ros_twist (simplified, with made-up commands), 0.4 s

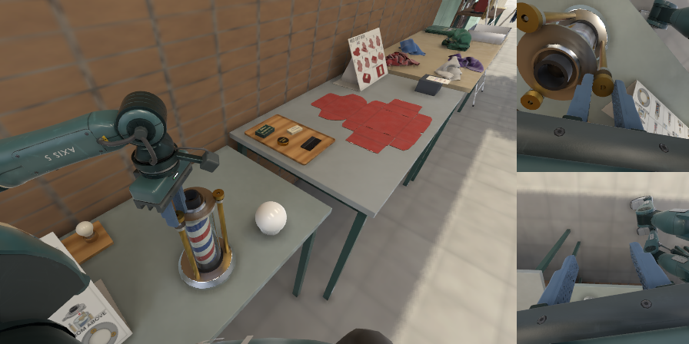R 330 -310 431, -1 0 -100, -100 9 1, 64. L 330 295 293, 0 -1 -100, -99 -15 1, 25. Base. Head 22 41. Camera 107 32 672, 70 28 -66, 38 -93 0

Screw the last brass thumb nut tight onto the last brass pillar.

right_twist: {linear: {x: 0.000, y: 0.000, z: 0.000}, angular: {x: 0.00, y: 0.00, z: 0.00}}
right_gripper: {position: 0.064}
left_twist: {linear: {x: 0.000, y: 0.000, z: -0.021}, angular: {x: 0.00, y: 0.00, z: 0.00}}
left_gripper: {position: 0.023}
cmd_vel: {linear: {x: 0.000, y: 0.000}, angular: {z: 0.000}}
head: {pan: 0.00, tilt: 0.00}
